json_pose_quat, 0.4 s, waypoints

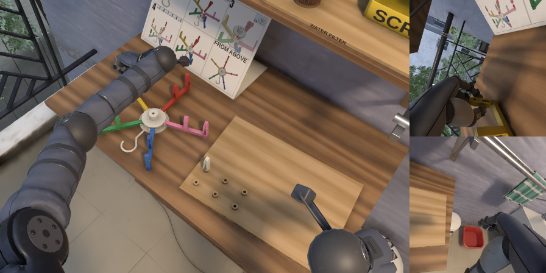R 560 26 283, 0 0 -100, 100 0 0, 96, tips 15 -12 123, 21 106 124, 4 106 125, -13 107 122, -28 104 102. L 367 783 51, -45 8 -89, 8 -99 -13, 0, tips 21 -45 123, 23 -73 127, 5 -35 71, -10 -40 66, -21 -39 60. Camera 226 -43 957, 26 49 -83, 91 -40 4
{"right": {"position": [0.560, 0.026, 0.283], "rotation": [0.000, -0.707, -0.707, -0.001], "gripper": 0.096, "thumb": [0.015, -0.012, 0.123], "index": [0.021, 0.106, 0.124], "middle": [0.004, 0.106, 0.125], "ring": [-0.013, 0.107, 0.122], "little": [-0.028, 0.104, 0.102]}, "left": {"position": [0.367, 0.783, 0.051], "rotation": [0.052, -0.970, -0.054, 0.229], "gripper": 0.000, "thumb": [0.021, -0.045, 0.123], "index": [0.023, -0.073, 0.127], "middle": [0.005, -0.035, 0.071], "ring": [-0.010, -0.040, 0.066], "little": [-0.021, -0.039, 0.060]}}

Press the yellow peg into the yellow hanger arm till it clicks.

{"right": {"position": [0.561, 0.029, 0.282], "rotation": [0.000, -0.707, -0.707, 0.000]}, "left": {"position": [0.369, 0.782, 0.032], "rotation": [0.040, -0.969, -0.065, 0.233], "index": [0.023, -0.070, 0.127], "middle": [0.006, -0.035, 0.073], "ring": [-0.010, -0.039, 0.066]}}
